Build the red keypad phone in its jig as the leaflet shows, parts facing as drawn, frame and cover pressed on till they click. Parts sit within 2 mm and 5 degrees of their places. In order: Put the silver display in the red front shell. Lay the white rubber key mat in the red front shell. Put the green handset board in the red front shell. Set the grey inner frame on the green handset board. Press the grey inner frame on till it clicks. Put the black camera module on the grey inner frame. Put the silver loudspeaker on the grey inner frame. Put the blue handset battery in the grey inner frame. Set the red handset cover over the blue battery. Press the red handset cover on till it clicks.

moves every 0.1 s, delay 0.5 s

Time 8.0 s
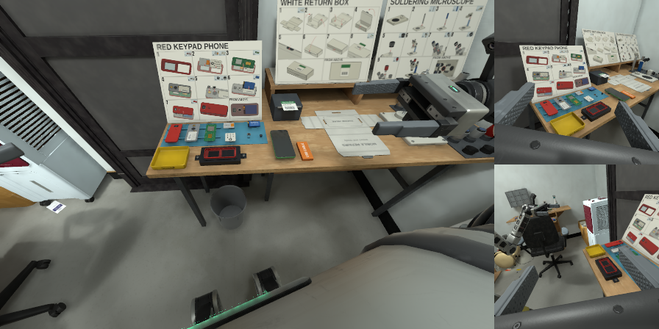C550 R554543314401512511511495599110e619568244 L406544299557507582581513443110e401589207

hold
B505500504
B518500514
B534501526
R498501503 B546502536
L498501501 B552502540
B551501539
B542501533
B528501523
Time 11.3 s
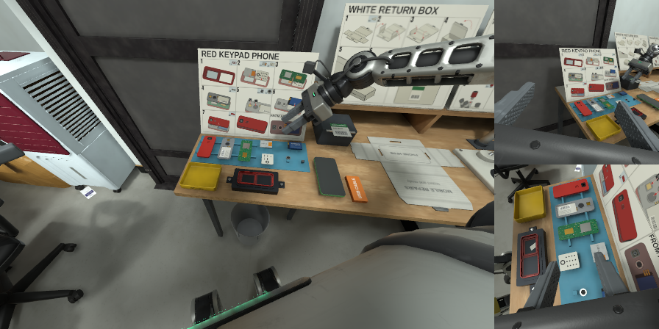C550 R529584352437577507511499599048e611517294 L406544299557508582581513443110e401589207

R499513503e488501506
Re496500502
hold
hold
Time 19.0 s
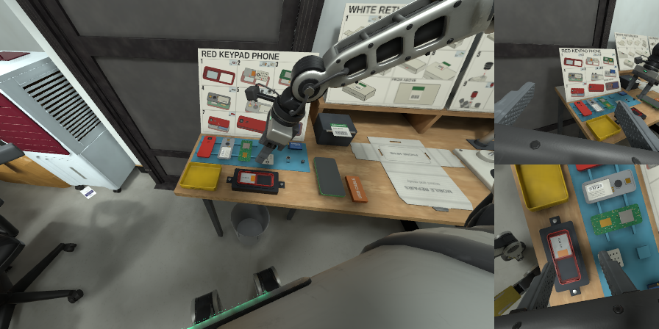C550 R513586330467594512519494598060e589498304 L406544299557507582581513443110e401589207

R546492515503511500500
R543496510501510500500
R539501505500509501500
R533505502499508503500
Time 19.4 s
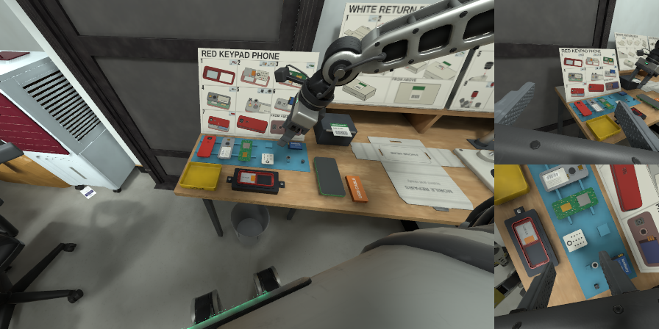C550 R530580340472593523532486594060e600498295 L406544299557507582581513443110e401589207

R524509499498506504500e519536484
R515513497497504504500e515537488
R506516496496501504500e510540494
R497517495496499505500e505540499
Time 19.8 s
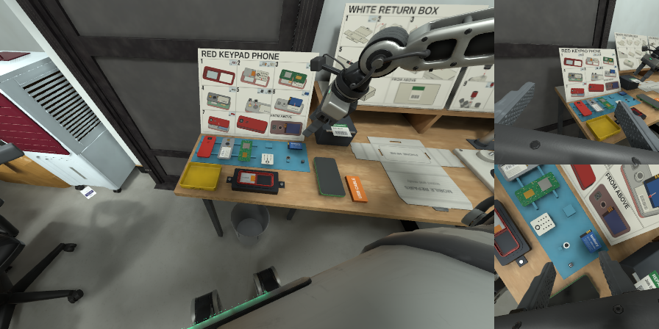C550 R550578346476592530546484587060e613504284 L406544299557507582581513443110e401589207

R488517495496496505500e502542503
R479515495496494505500e496540509
R473514495497492504500e492537512
R469511495498490503500e488533516
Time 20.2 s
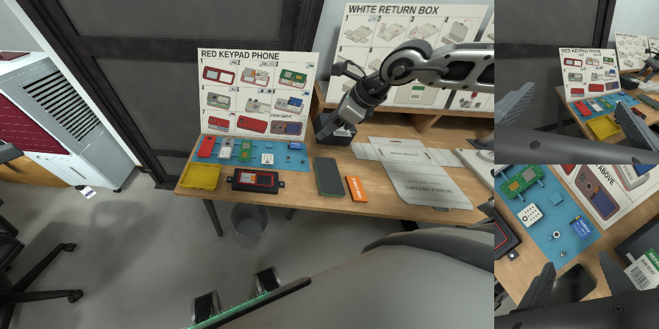C550 R559582345472592529554490584060e622519277 L406544299557507582581513443110e401589207

R467508494498489502500e485527519
R466505495499489502500e482525520
R467503495499488501500e482520520
R469501495500488500500e482514520
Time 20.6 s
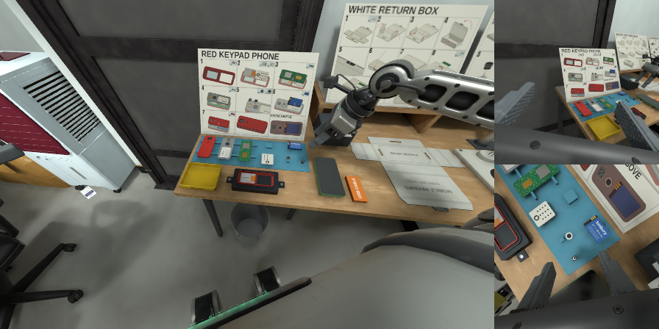C550 R552589343463591521548499588060e622537278 L406544299557507582581513443110e401589207

R471499496501489500500e482510519
R474498496501490500500e484508516
R478498496501492499500e485505515
R483498497501493499500e488503512
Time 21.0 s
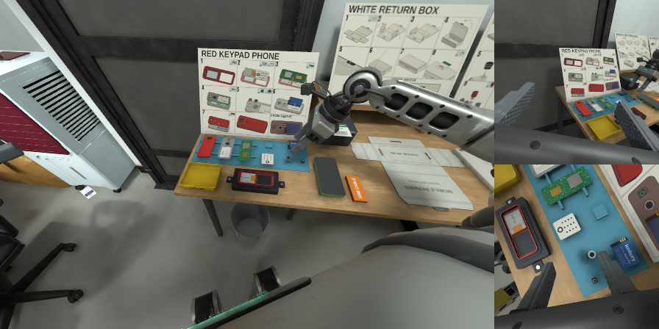C550 R538592341458590512533503594060e616550286 L406544299557507582581513443110e401589207

R487498497501494499500e491502509
R491498498
R496499499500499500500
R499500500500499500500
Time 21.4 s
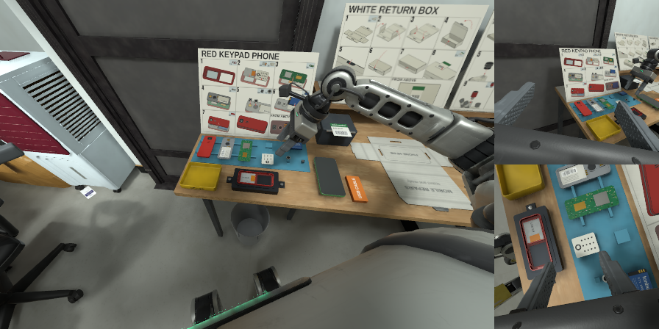C550 R526592339457590506517502599060e608555294 L406544299557507582581513443110e401589207

hold
hold
R501512505
R501525511501501500500
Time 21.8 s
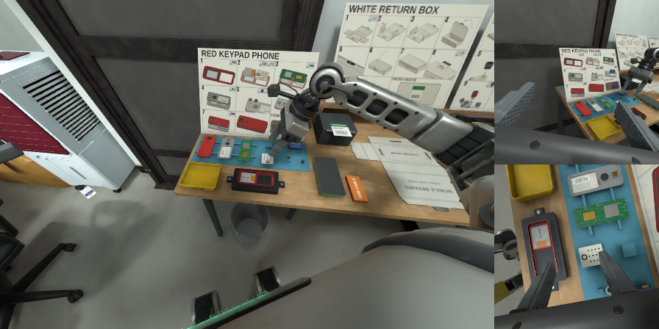C550 R521591338458591504510500599060e604556298 L406544299557507582581513443110e401589207

R502535514501501499500
R502537513
R501530508
R501520504501500500493
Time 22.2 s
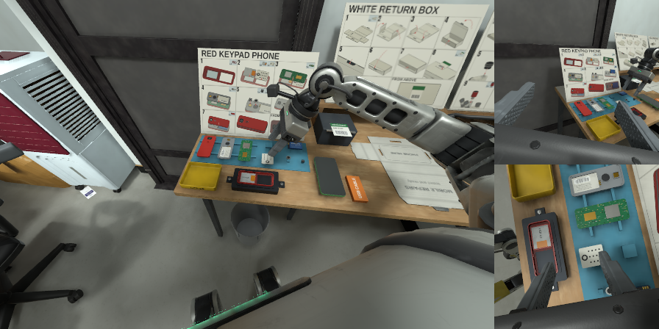C550 R521591338458591504509500600060e604556298 L406544299557507582581513443110e401589207

R500512501
R500506500
hold
hold
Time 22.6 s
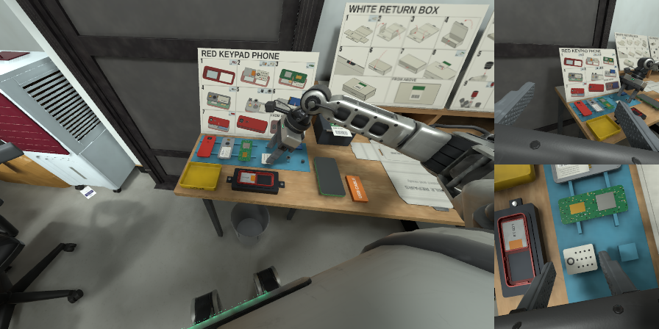C550 R521606343459591505510500599060e602560298 L406544299557507582581513443110e401589207

R500500500500501500496
hold
hold
R500500500500500500497
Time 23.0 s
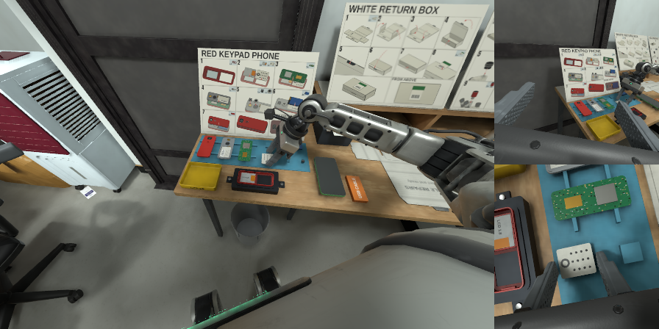C550 R521611344459591505510499599053e601562297 L406544299557507582581513443110e401589207

hold
hold
hold
R499492499499501500497
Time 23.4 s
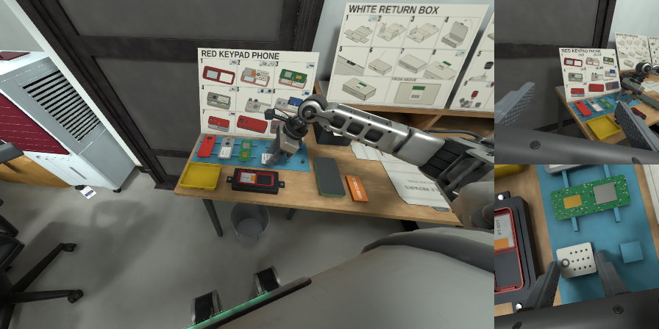C550 R521611344459591506511499599049e601562297 L406544299557507582581513443110e401589207

R499484498499503500500
R499482495499509499500
R498484492499516499500
R497487491499518499500
R497490491499518499500
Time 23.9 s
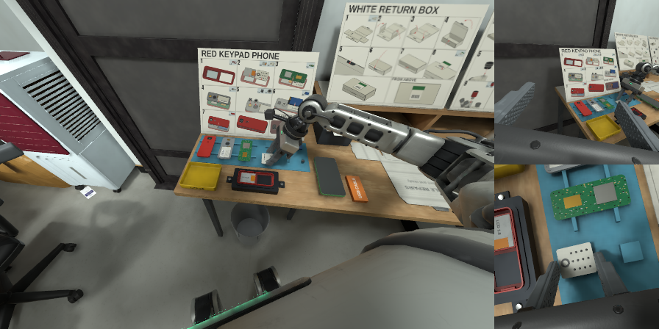C550 R521611344459591506511499599048e601562297 L406544299557507582581513443110e401589207

R497493491498519499500
R497495491498519499500
R497496491498518499500
R497497490498518499500
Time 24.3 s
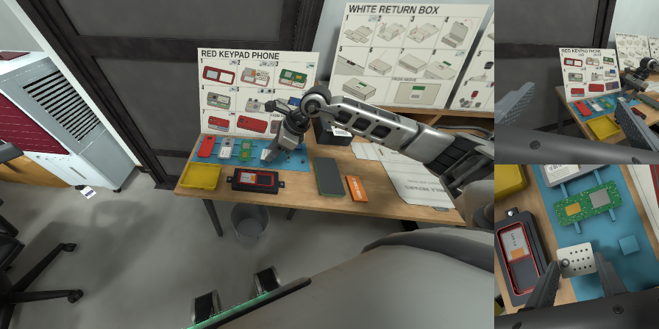C550 R521603341461591511528500596047e603560297 L406544299557507582581513443110e401589207

R498498490499519499500
R498499490499519499500
R498499490498518499500
R498499490498518499500
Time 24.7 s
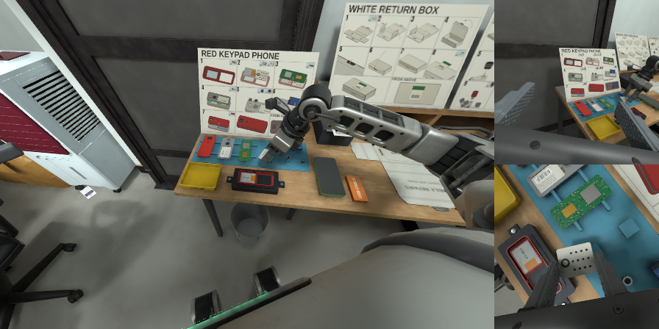C550 R519600338467592519553502585047e603560297 L406544299557507582581513443110e401589207

R497499491499518499500
R498500490499518498500
R498501490498519498500
R498501490498519499500
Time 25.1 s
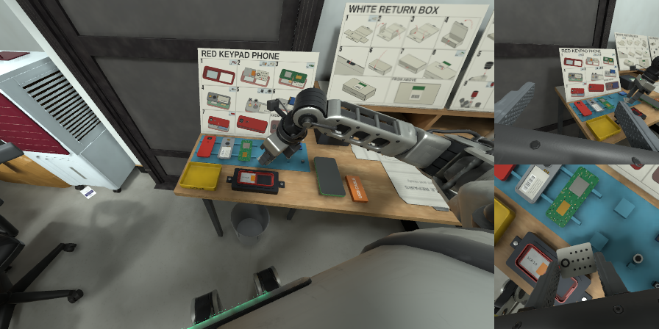C550 R518599333474593526575502566047e600562298 L406544299557507582581513443110e401589207

R498502490498518499500
R498503489498518499500e487503506
R498503489499519499500e489496510
R498504489499519499500e489493511
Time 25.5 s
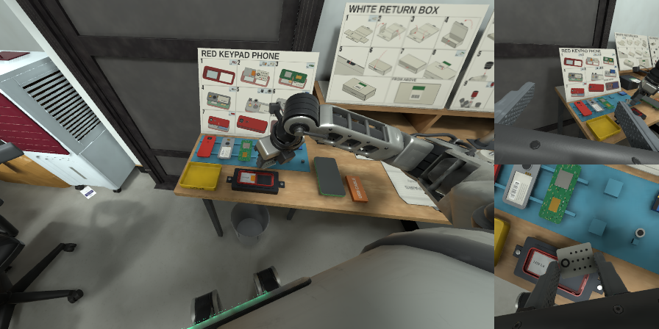C550 R518599329484594530590502544047e596566300 L406544299557507582581513443110e401589207

R498507490498518499500e489494510
R498509491498517499500e490497507
R499510493499511499500e494499504
R500509497e499498502
